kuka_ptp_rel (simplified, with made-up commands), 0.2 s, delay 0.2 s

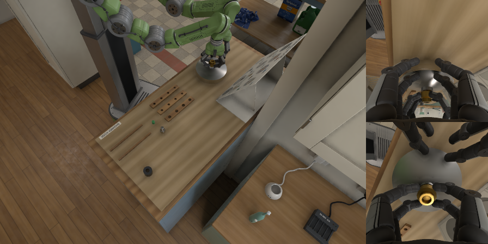R joints -22 28 18 70 114 155 119, 559 -4 949, 0 0 -100, 96 29 0, 21, tips 18 -20 130, 18 18 131, -18 16 130, -18 -17 131. L joints 0 10 36 64 154 138 -44, 557 91 930, 0 -43 -90, 100 0 0, 30, tips 18 23 146, 18 -23 147, -18 -23 146, -18 23 146. Torso joints 759. Base. Camera 747 -858 1835, -18 46 -87, 92 40 2

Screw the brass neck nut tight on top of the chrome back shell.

R: PTP_REL {A1 0.00, A2 0.38, A3 -0.16, A4 -0.48, A5 -0.10, A6 0.09, A7 0.96}
R: GRIP(6.8)
L: PTP_REL {A1 0.01, A2 0.09, A3 -0.06, A4 -0.08, A5 0.04, A6 -0.06, A7 0.01}
L: GRIP(30.6)
